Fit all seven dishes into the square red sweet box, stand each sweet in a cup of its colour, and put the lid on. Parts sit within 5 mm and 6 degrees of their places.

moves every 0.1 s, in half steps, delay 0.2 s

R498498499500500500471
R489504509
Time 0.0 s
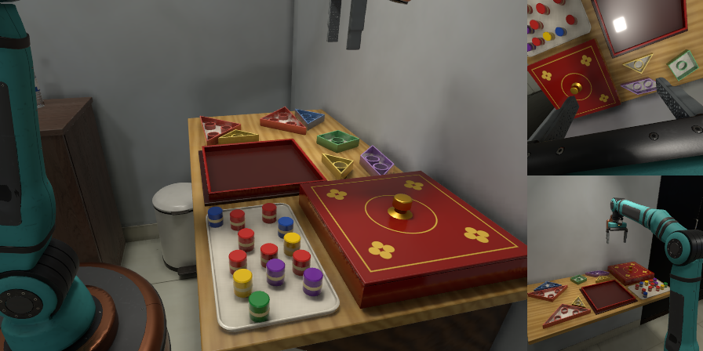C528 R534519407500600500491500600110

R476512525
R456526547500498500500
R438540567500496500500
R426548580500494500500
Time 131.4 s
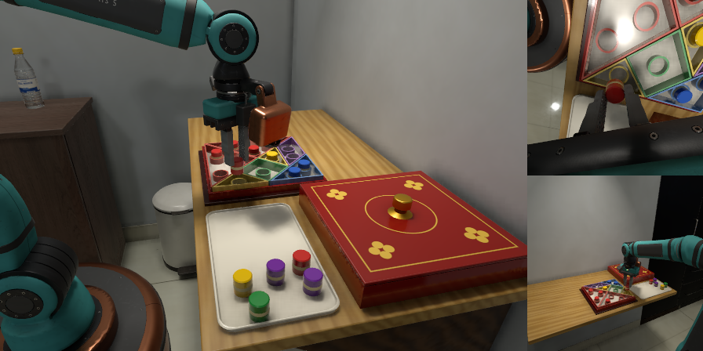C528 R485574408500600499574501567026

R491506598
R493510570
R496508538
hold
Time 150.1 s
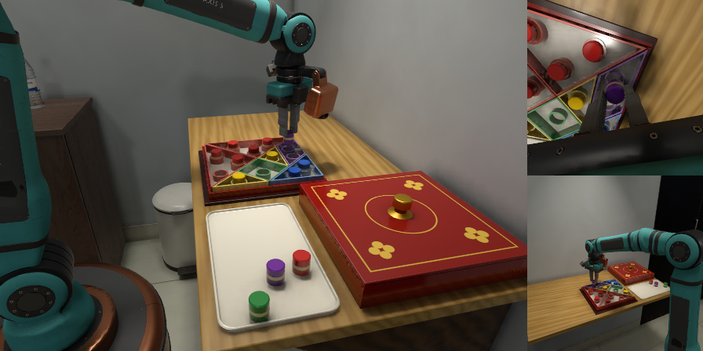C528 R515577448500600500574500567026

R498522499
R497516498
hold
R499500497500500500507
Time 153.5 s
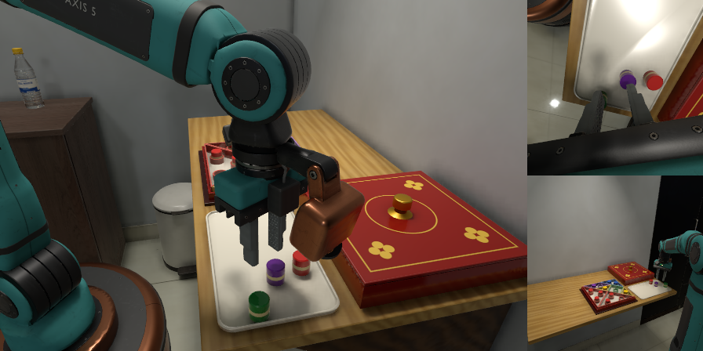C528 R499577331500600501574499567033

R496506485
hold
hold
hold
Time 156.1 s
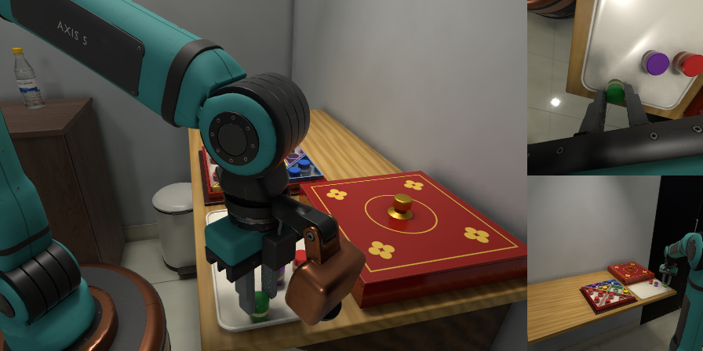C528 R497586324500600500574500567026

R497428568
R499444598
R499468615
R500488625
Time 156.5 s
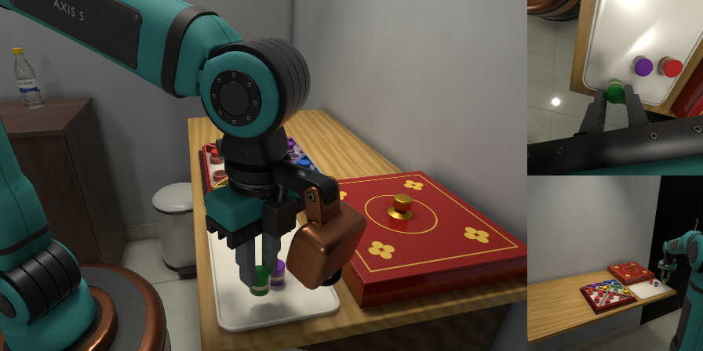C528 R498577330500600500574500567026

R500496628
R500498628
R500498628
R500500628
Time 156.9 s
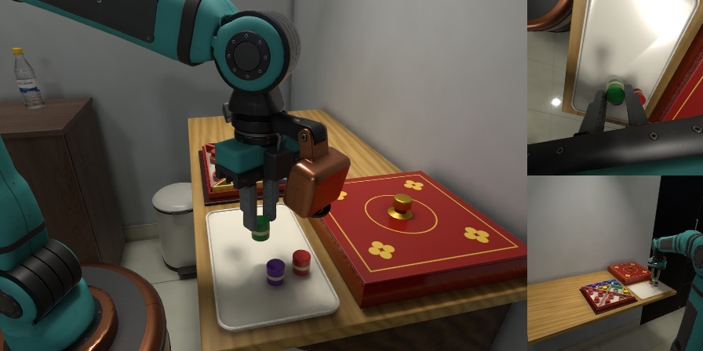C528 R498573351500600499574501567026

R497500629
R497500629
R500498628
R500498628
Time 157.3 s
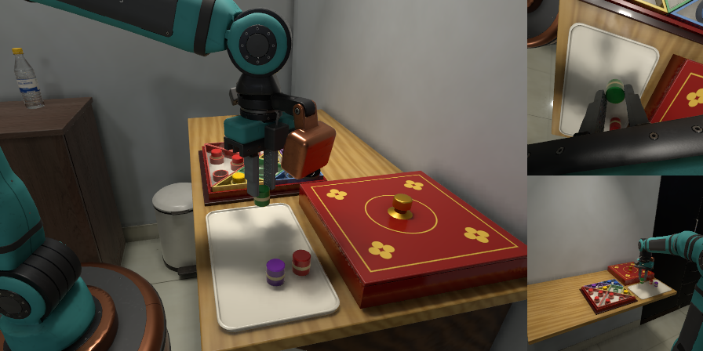C528 R498573377500600499574501567026

R500498628
R500500625
R501504616
R500512592
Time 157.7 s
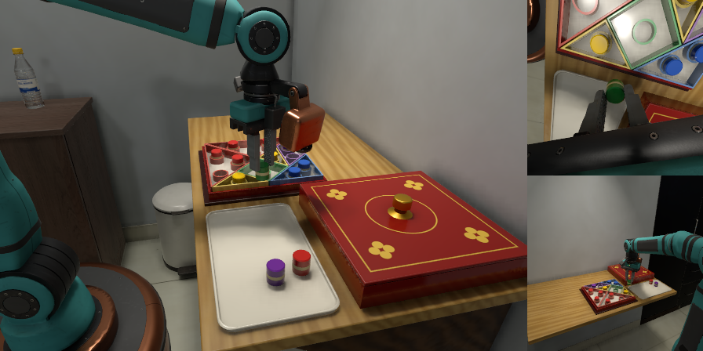C528 R499573400500600499574501567026

R499516565
R499512533
hold
R499500502
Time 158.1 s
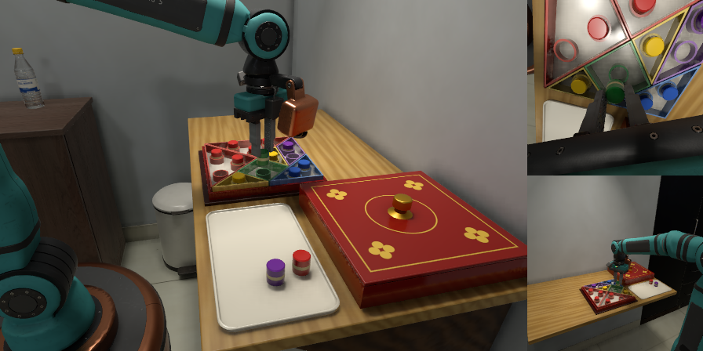C528 R499575415500600499574501567026

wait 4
R497498498
hold
hold
R498498499
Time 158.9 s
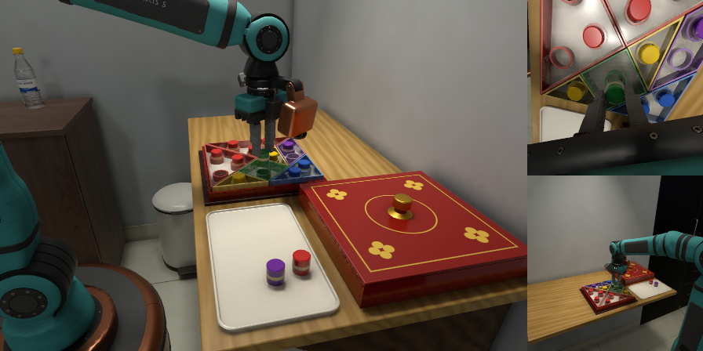C528 R499575416500600500574500567026

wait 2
R498512499
R498526499
R498534499
R500532500
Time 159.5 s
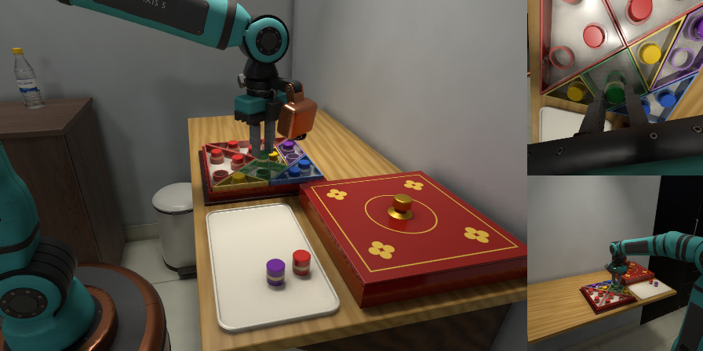C528 R499577416500600500574500567026

R498526499
R498522499
hold
R498504499500500500510
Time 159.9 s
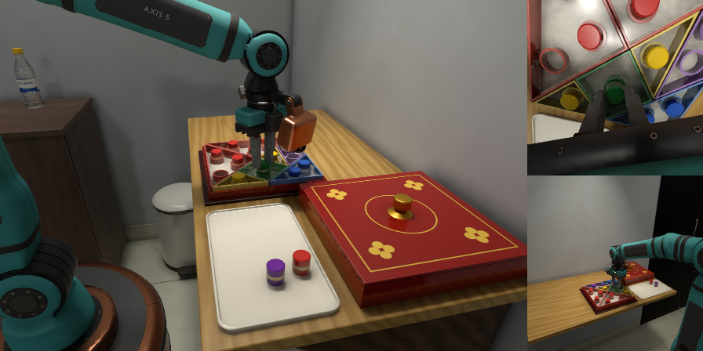C528 R499583416500600500574500567026

R498498499500500500507
hold
hold
hold
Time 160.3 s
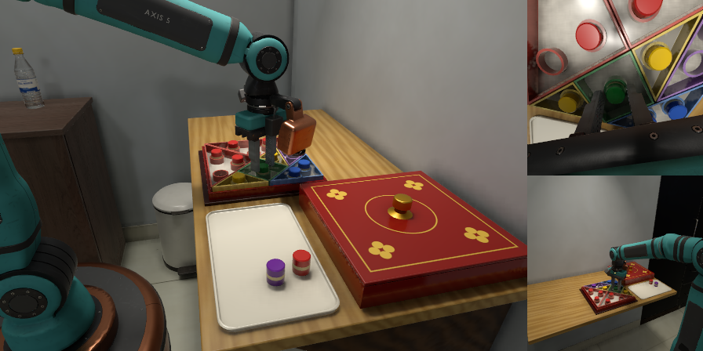C528 R499584416499600500574500567033

hold
R499478494
R501462484501498498500
R508456450501492498500
R515468414500484500500
R521480386500480500500
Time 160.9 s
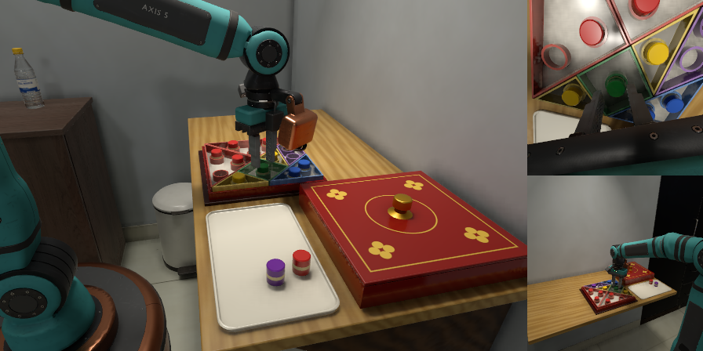C528 R499579413500600500573500568033

R525490377500478500500
R525496374498478499500
R523498373498478499500
R523498373498478499500
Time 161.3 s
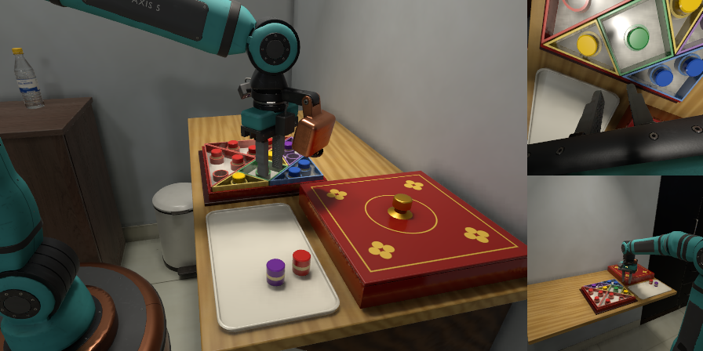C528 R504577392500600501564499577033

R523498373498478499500
R523500373497478501500
R523500373497478501500
R524500376498478499500
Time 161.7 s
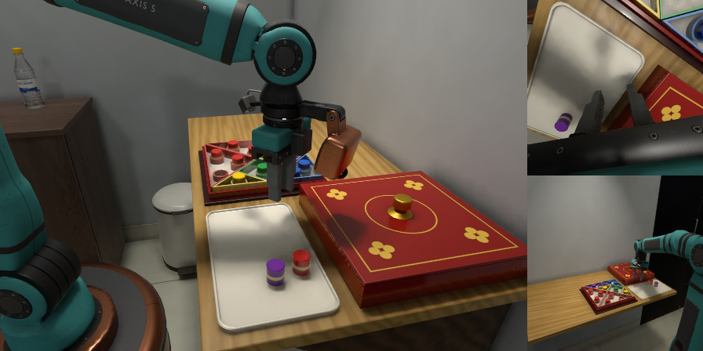C528 R508577372500600501554499584033

R524504383498480499500
R517508408498484499500
R512514436497488501500
R505510467
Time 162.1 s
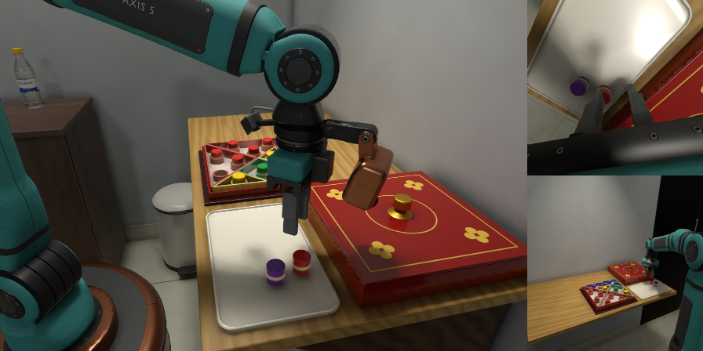C528 R512578349500600501542499591033

R502504487
hold
hold
hold
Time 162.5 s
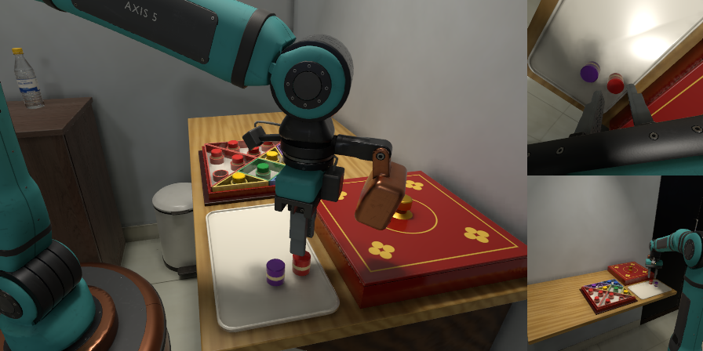C528 R513579344500600500539500592033

hold
hold
R498496503
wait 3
R499514502
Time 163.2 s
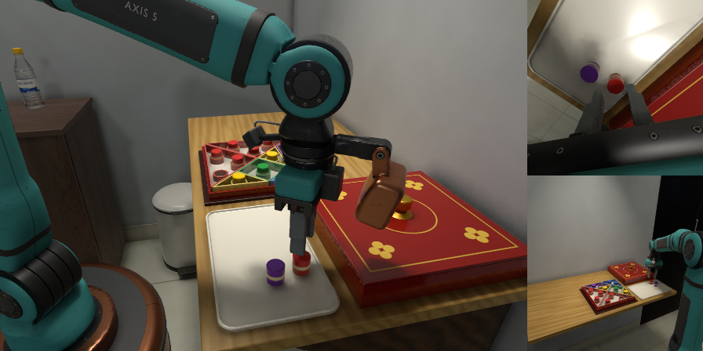C528 R513579344500600500539500592033

R499530502
R499536502
R497532501
R497518501
hold
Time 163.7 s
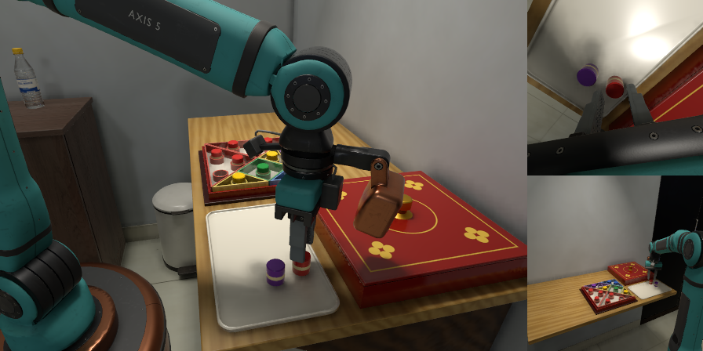C528 R513583345500600500539500592033

hold
R497498501501500498490
hold
hold
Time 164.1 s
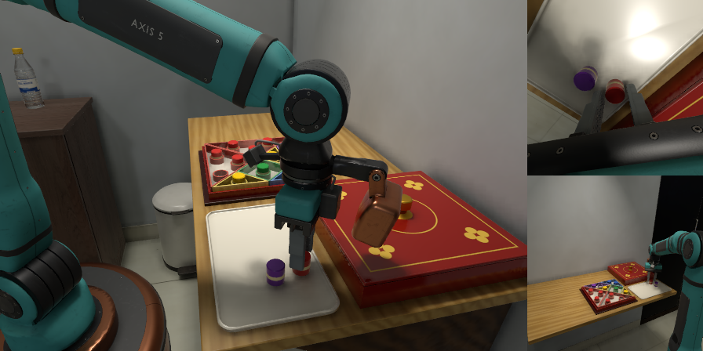C528 R513586344500600500539500592032

hold
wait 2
R499478502
R498456503
R493426510
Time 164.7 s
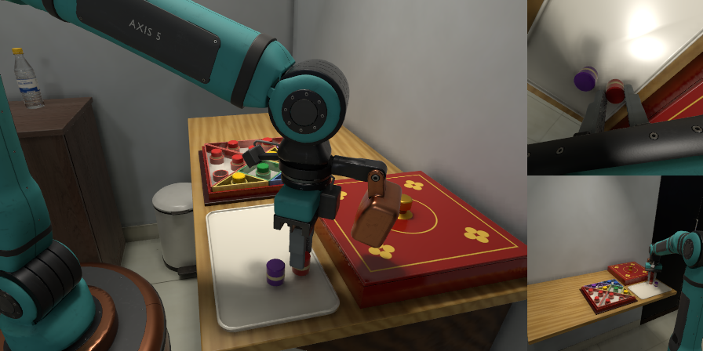C528 R513586344500600500539500592026

R485414522
R471428550
R455456581
R443482602
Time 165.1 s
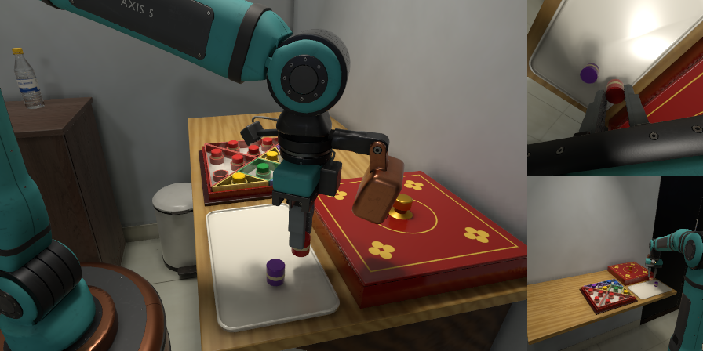C528 R512574347500600500539500592026

R440492607
R440496607
R441498608
R440498609
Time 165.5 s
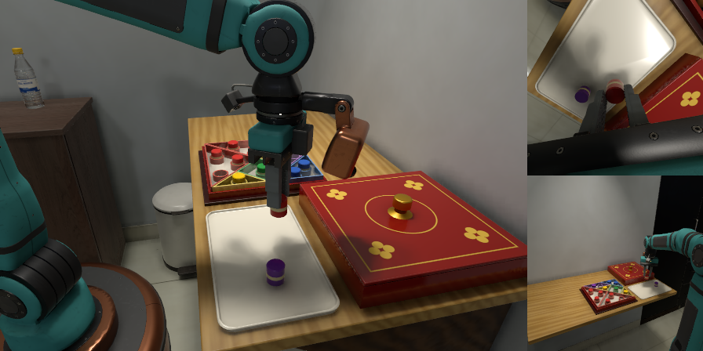C528 R504570362500600500539500592026

R440498609
R439498608
R439500608
R440498607
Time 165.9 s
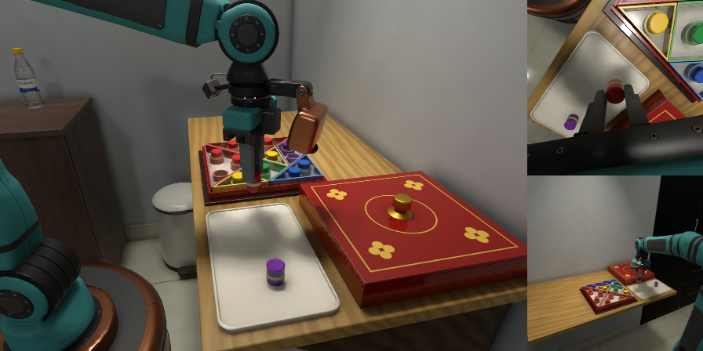C528 R492570383500600500539500592026

R441500608
R444504604
R448512595
R461522568502500501500
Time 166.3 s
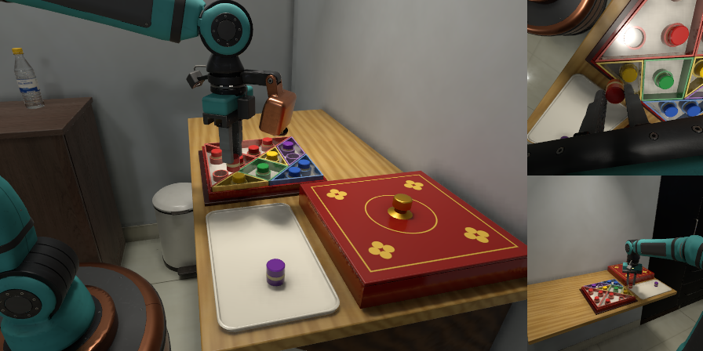C528 R482570403500600499539500592026

R477530540
R490522518
R496512507
hold
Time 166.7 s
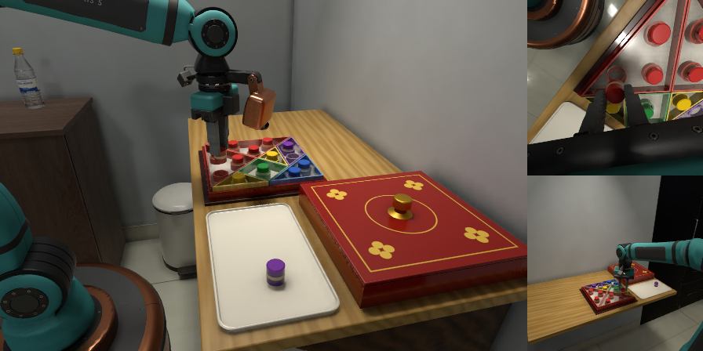C528 R476574414500600500539500592026

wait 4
R498498499
hold
hold
R499512497
R498526496
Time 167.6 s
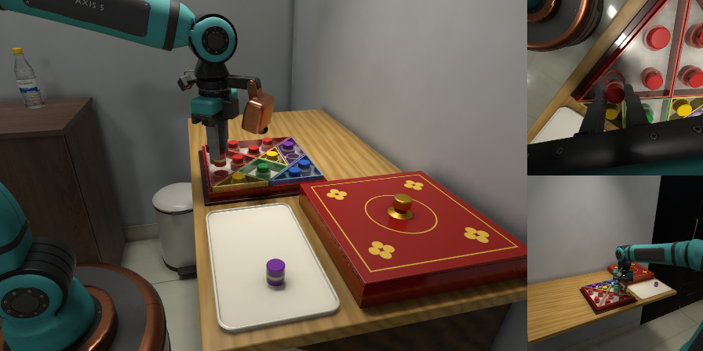C528 R475575414500600500539500592026

R498534496
R498532499
R497526501
R499522502
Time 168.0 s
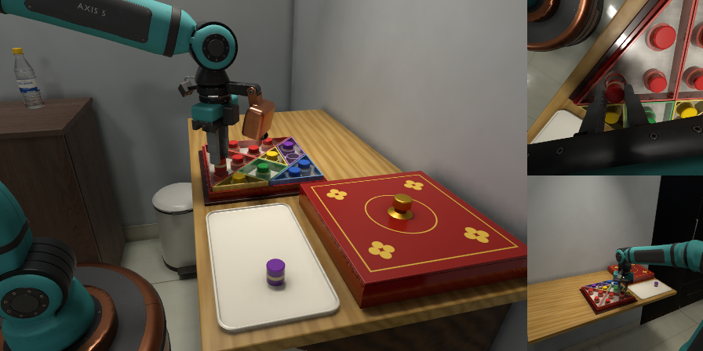C528 R475580414500600500539500592026

hold
R498506499500500500507
hold
hold
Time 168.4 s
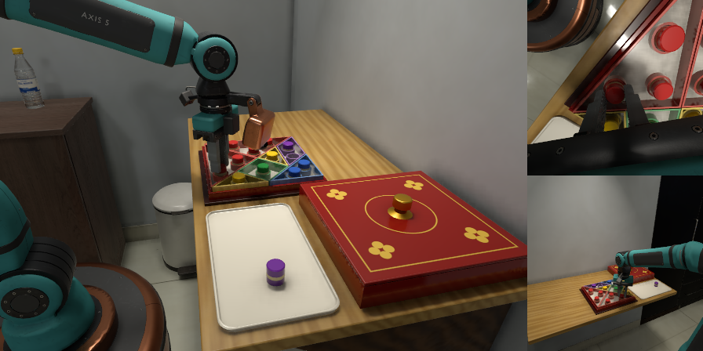C528 R475584414500600500539500592026

hold
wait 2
R499478497
R503462488
R515458457
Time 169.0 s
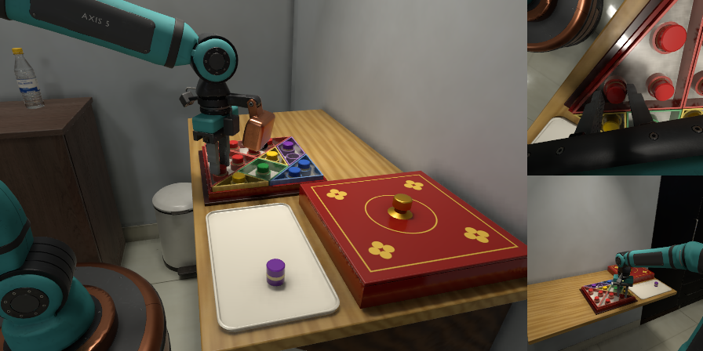C528 R475584414500600500539500592033

R527466424
R538480398
R540490387
R543496384
